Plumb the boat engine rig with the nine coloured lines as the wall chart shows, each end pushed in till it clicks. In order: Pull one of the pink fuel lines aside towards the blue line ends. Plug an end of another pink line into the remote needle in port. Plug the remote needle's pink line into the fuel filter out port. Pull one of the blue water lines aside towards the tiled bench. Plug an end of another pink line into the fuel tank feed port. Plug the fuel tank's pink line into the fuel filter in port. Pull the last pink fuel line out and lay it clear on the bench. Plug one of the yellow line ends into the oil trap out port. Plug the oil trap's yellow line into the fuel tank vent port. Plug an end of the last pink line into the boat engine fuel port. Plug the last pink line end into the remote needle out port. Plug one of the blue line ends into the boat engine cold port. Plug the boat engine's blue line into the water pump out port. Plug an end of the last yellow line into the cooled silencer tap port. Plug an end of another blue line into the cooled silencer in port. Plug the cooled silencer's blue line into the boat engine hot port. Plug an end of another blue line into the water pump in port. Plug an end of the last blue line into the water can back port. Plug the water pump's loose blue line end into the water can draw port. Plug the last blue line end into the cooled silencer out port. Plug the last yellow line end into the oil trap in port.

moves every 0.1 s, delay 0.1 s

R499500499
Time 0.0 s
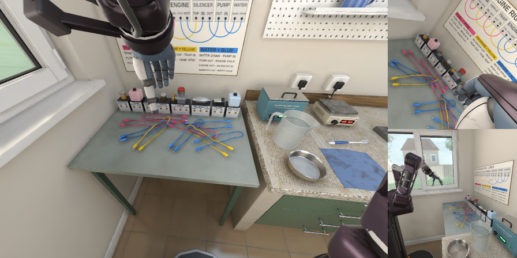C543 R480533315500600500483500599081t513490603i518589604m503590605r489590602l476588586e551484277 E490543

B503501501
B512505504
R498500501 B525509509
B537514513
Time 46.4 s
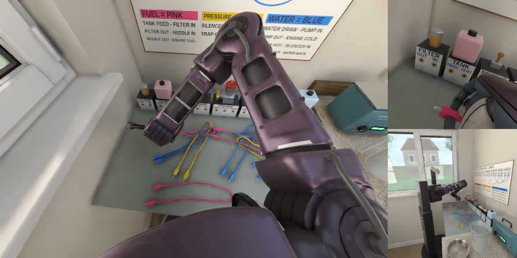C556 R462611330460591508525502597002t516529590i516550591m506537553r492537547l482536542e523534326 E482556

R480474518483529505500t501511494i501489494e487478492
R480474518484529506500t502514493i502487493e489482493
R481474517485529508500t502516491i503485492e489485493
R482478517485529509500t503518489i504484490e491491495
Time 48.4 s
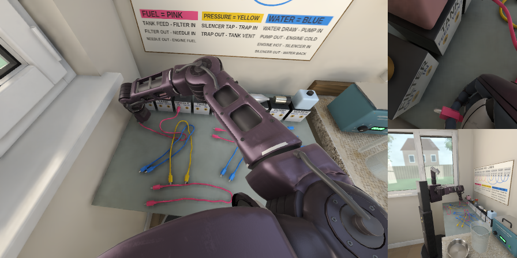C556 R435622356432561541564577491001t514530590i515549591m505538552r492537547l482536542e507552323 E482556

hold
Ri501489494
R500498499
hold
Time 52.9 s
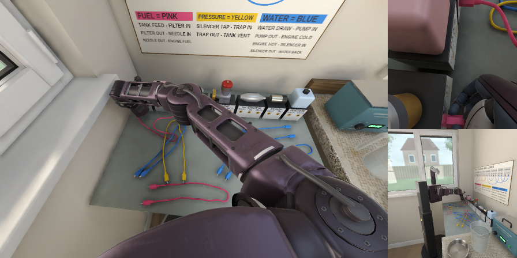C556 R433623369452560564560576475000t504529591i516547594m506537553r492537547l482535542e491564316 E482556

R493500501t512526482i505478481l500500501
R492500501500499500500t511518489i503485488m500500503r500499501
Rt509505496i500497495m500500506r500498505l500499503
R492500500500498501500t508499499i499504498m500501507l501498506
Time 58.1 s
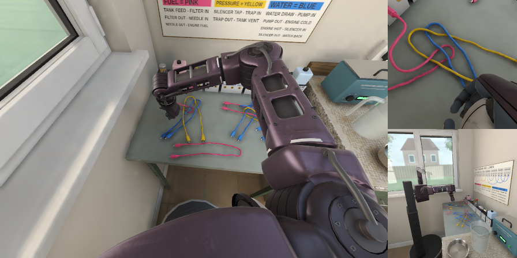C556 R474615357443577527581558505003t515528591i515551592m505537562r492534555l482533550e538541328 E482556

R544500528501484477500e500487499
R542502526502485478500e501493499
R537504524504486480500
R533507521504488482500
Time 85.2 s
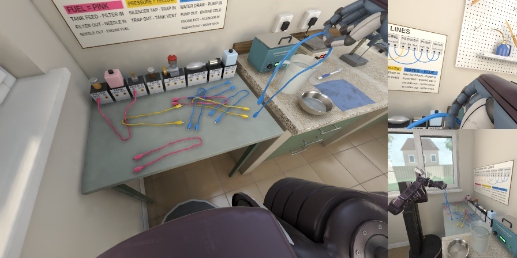C556 R567533334447571546520458588000t515533590i516545592m505538553r492536547l481535543e613557251 E482556

hold
hold
hold
hold
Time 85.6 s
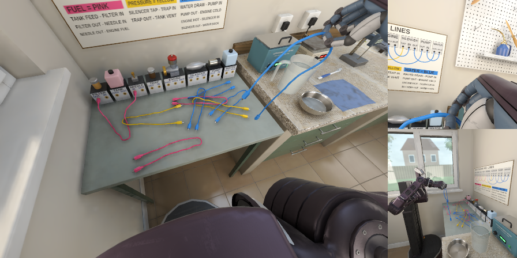C556 R567533334447571546520458588000t515533590i516545592m505538553r492536547l481535543e613557251 E482556

hold
hold
hold
hold
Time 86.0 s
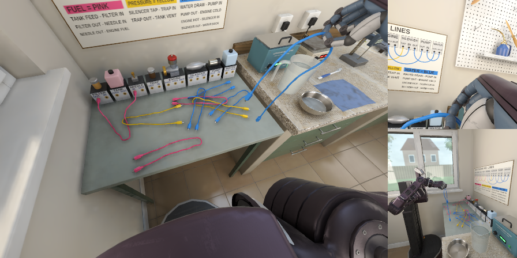C556 R567533334447571546520458588000t515533590i516545592m505538553r492536547l481535543e613557251 E482556

hold
hold
hold
hold
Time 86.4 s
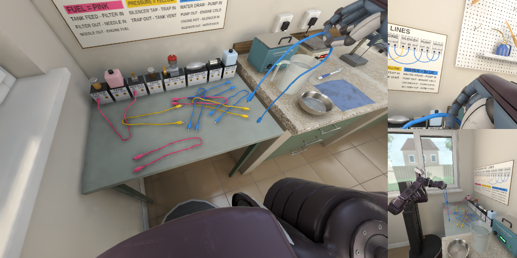C556 R567533334447571546520458588000t515533590i516545592m505538553r492536547l481535543e613557251 E482556

hold
hold
hold
hold
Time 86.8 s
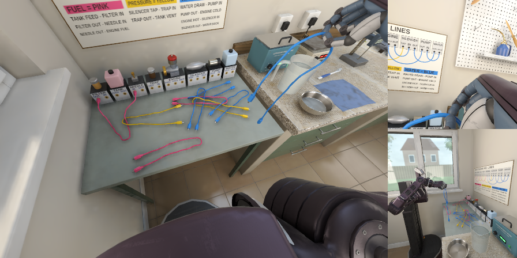C556 R567533334447571546520458588000t515533590i516545592m505538553r492536547l481535543e613557251 E482556

hold
hold
hold
hold
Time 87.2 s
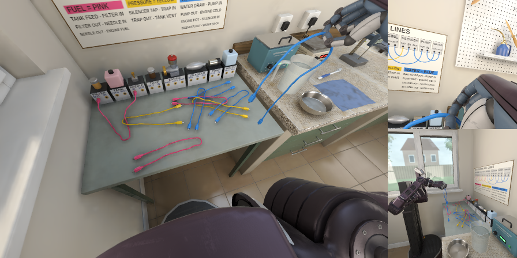C556 R567533334447571546520458588000t515533590i516545592m505538553r492536547l481535543e613557251 E482556

hold
hold
hold
hold
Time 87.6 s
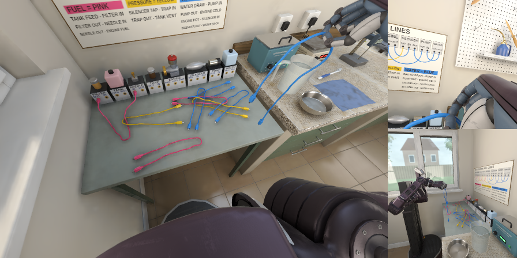C556 R567533334447571546520458588000t515533590i516545592m505538553r492536547l481535543e613557251 E482556

hold
B500500496
B500500485
B501500469
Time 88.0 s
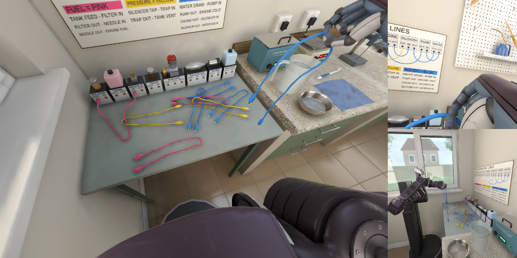C556 R567533334447571546520458588000t515533590i516545592m505538553r492536547l481535543e613557252 E482556

B501500453
Rt502518487i504482486 B501500441
Rt502514491i503486490m500501499r499501499l500501499 B501500433
Rt501511494i502489493 B501500429
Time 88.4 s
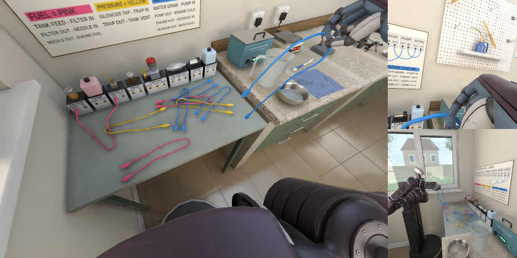C556 R567533334447571546520458588000t515533591i516545592m505538552r492536547l481535543e613557251 E482556

B501500431
B501500436
Rm500499501r500500501 B501500445
Rl501499501 B501501458
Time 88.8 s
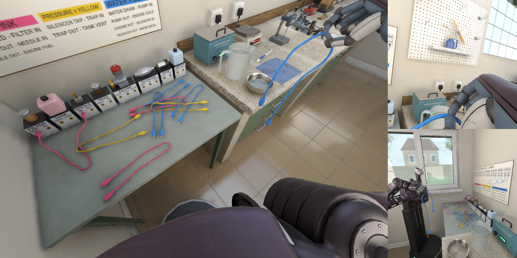C556 R567533334447571546520458588000t515532591i516545592m505538552r491537546l481536542e613557251 E482556

B500501473
hold
hold
hold
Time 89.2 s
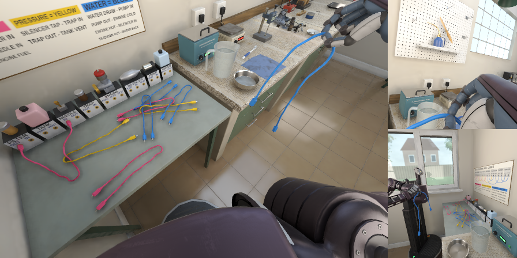C556 R567533334447571546520458588000t515532591i516545592m505537553r491537547l482535543e613557252 E482556

hold
hold
hold
E507499
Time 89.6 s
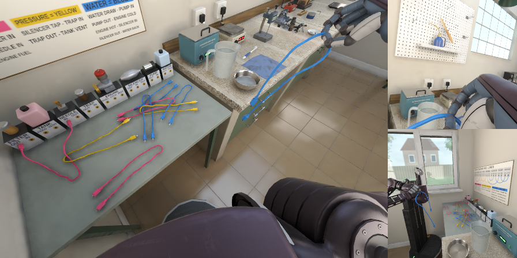C556 R567533334447571546520458588000t515532591i516545592m505537553r491537547l482535543e613557251 E482556

E529496
E561492
E590488
E604486
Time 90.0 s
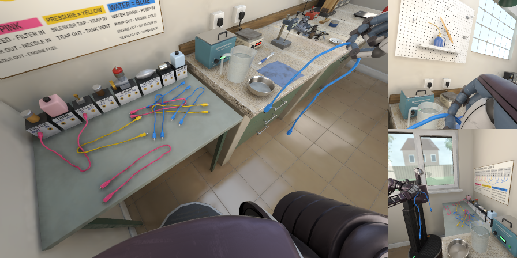C555 R581533323454571553532458585000t515532591i516545592m505537553r491537547l482535543e614558234 E491555

E597487
E570491
hold
hold
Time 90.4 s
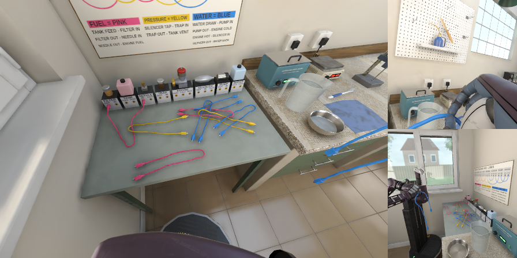C552 R609534284478571567563458565000t515532591i516545592m505537553r491537547l482535543e606558189 E513552

hold
hold
hold
hold
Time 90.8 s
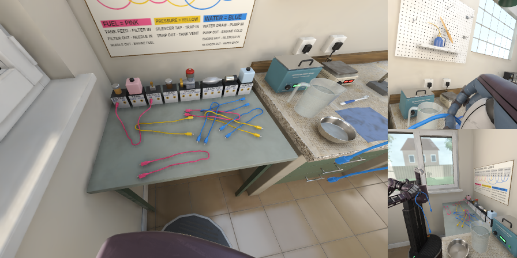C552 R610534282480571567564458564000t515532591i516545592m505537553r491537547l482535543e605558187 E514552

hold
hold
hold
R482502511498498502500
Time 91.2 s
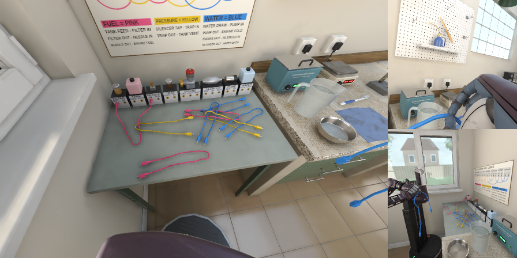C552 R610534282480571567564458564000t515532591i516545592m505537553r491537547l482535543e605558187 E514552

R465504522496497504500
R454505529495496505500
R454505529494496505500t501514492i502486491
R455505528494496505500t502516490i503484489
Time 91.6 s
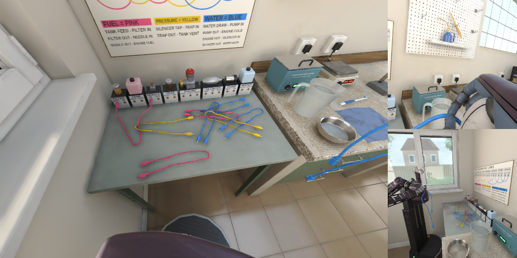C552 R594536291472574562563466570000t515532591i516545593m505537553r491537547l482535543e610552196 E514552

R455506528495496504500t502518488i503483487
R455505528495495504500t503520486i504481485
R454505528494495505500t503521484i505480483
R454505528494496505500t503522483i505479482
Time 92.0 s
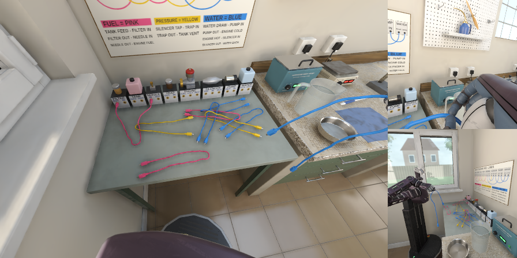C552 R579538300465576555561474575000t515533591i516545592m505537553r491537547l482535543e615546209 E514552

R455506528495496505500e502480554
R455506528495496504500
R454505527494496504500e494476552
R453505527494495504500t503518487i505482486r500500499e489471547
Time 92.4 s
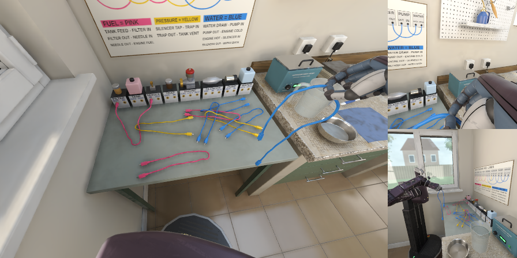C552 R558541312457578545557485581000t515533591i516545592m505537553r491537547l482535543e615536237 E514552

R454505527494496504500i504482486e484467542
R456507527494496504500t503520485i505480484e480466538
R458511527494496503500t503522483i505479482e478468535
R469522526493496500500e481481532
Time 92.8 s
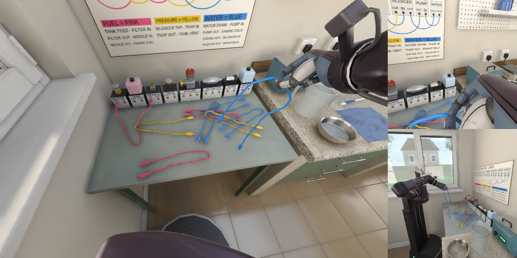C552 R543543321451579537554494584000t515533591i516545592m505537553r491536547l482535543e610526250 E514552

R483534524493497497500e486498529
R501542517493498495500
R514545510494499493500
R521545506495500492500t503520485i505480484
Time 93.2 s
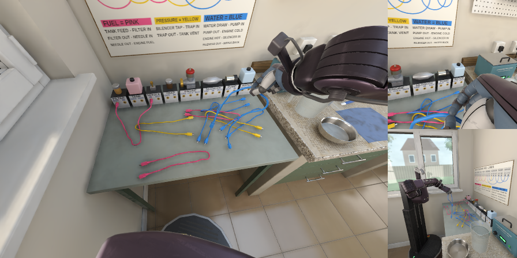C552 R538557329454584527550500586000t515533591i516545592m505537553r491536547l482535543e605523261 E514552

R522545505496500491500t502517488i504483487
R522544505496500492500t503519486i505481485
R522543504495501492500t503521484i505479483e505515499
R522540504496501493500t504522483i506479482
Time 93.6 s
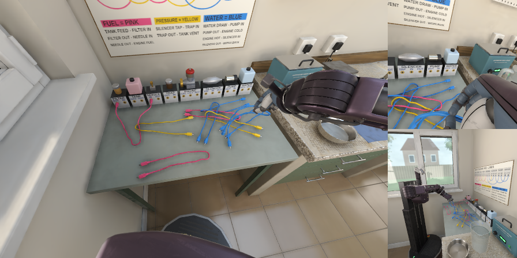C552 R549578332464591520551500586000t515533591i516545592m505537553r491536547l482535543e607533262 E514552

R521537504497500494500
R521534504498500495500t503521485i505480484
R521532504498500496500t502516489i504484488m500501499l500501499
R521529505498500497500t502512493i503488492
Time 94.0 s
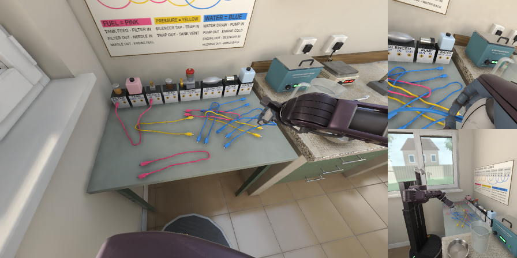C552 R558592333471594517551500586000t515533591i516545592m505538552r491536547l482535542e609539261 E514552

R520527504498500497500t501511494
R520525504
R519525504499501498500l500500501
R520525504499500498500m500500501
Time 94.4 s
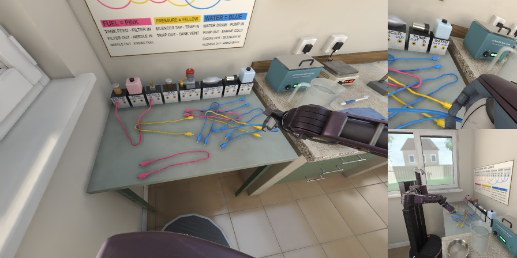C552 R567603335474595515551501586000t515532591i516545592m505538552r491536546l481536542e610544259 E514552

R519525504499500498500
R519525503499500498500
R519525503
R520524504500500498500
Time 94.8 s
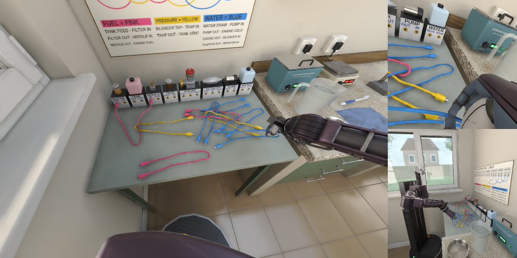C552 R574612336476596513551501586000t515532591i516545592m505538553r491537546l481536543e611548259 E514552

R520525504499500498500
R519525504499500498500
R518523504499500498500
R512515502
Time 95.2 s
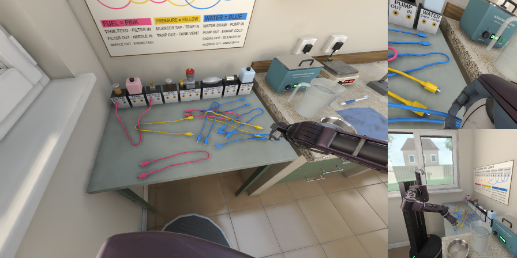C552 R583623338478597512550501586000t515532591i516545592m505538553r491537546l481536543e611553259 E514552

hold
hold
hold
hold
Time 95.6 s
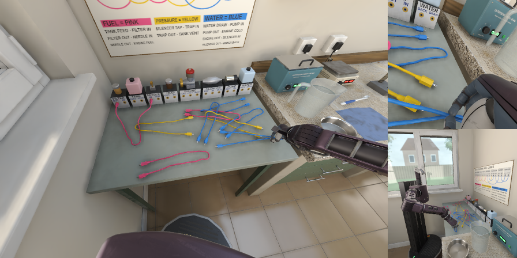C552 R584625339479597512550501586000t515532591i516545592m505538553r491537546l481536543e611553259 E514552

hold
hold
R499499499
hold
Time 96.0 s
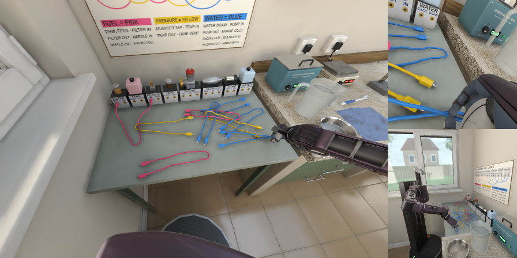C552 R584625339479597512550501586000t515532591i516545592m505538553r491537546l481536543e611553259 E514552

hold
hold
Rt501511495i502490495m500499501l500499500
Rt501503504i500500506m500496508r500498503
Rt500485513i499519513m499504532r500495523l503494510
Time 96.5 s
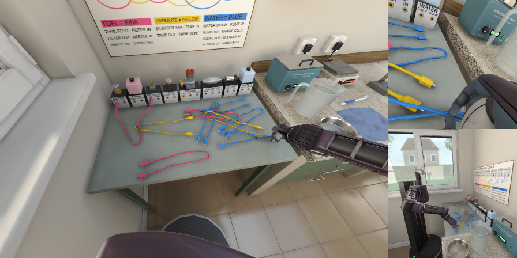C552 R584625338479597512551501586000t515532593i515545595m505536555r491536547l481535543e611553259 E514552

Rt498467513i501537512m498534549r498515549l503499533
Rt498463507i500533505m498548541r496548550l498526546
Rt499474500i503523498m499542518r498553530l490556531
Rt499486497m500521502r500538507l494552509
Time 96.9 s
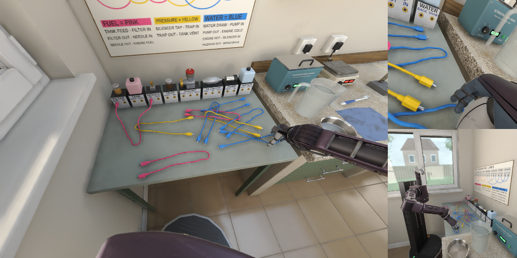C552 R584625338479597512551501586065t513499606i515581606m503572605r489563602l479544587e611553259 E514552

Ri502506498m500512499r501516499l499525497
Rr500508499l501509496
R499494499i500501500r500504499
R499482499l500504498
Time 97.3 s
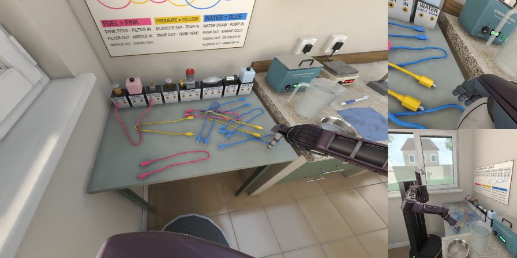C552 R584624338479597512550501586081t512490603i518589604m503589605r489590603l477586587e611553258 E514552

R499470500
R498465500
R498470499e502484494
R499483499
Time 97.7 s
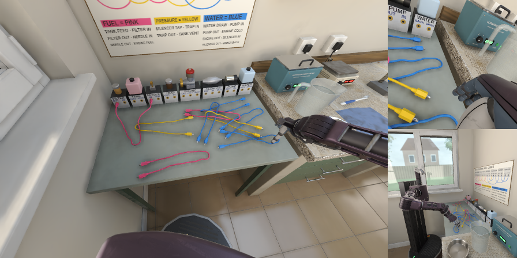C552 R584612338479597512551500586081t512490603i517589604m503589605r489590602l476588586e612548256 E514552

hold
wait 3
Rm500497500r500499500
Ri498500500m500480498r500486501l501496502
Ri497500500m501457484r500463494l502476506
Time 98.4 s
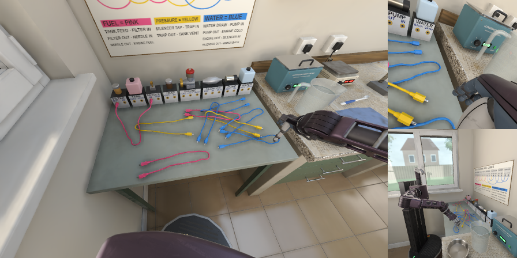C552 R584611338479597512551501586081t512490603i517589604m503587605r489589602l476588586e612546256 E514552

Ri496500500m502454464r502449470l505451493
Rm502472464r503461456l505451469
Rm501490478l504473461
Rl500495474
